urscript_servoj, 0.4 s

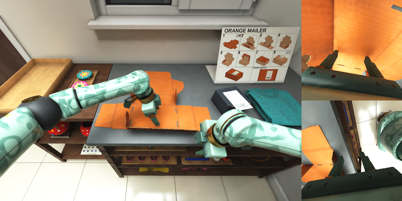R joints 62 53 -76 132 80 -96 14, 397 -172 802, 21 15 -97, -98 0 -21, 50. L joints 76 15 -80 77 100 -83 -6, 537 -12 792, 0 -34 -94, 100 2 -1, 80. Torso joints 258. Base. Head 2 48. Camera 179 3 1290, 67 2 -74, 3 -100 0
servoj([1.0822, 0.9330, -1.3266, 2.3043, 1.4036, -1.6706, 0.2494]) # right
rq_move(139) # right
servoj([1.3345, 0.2653, -1.3983, 1.3484, 1.7526, -1.4540, -0.1061]) # left
rq_move(70) # left
set_torso([0.258])
set_base([0.000, 0.000, 0.0000])
set_head([0.0349, 0.8389])

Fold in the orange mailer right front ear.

servoj([1.0715, 0.9292, -1.3286, 2.2984, 1.3722, -1.6600, 0.2471]) # right
servoj([1.2948, 0.2512, -1.4014, 1.3084, 1.7072, -1.4130, -0.1471]) # left
set_base([0.000, 0.000, -0.0003])
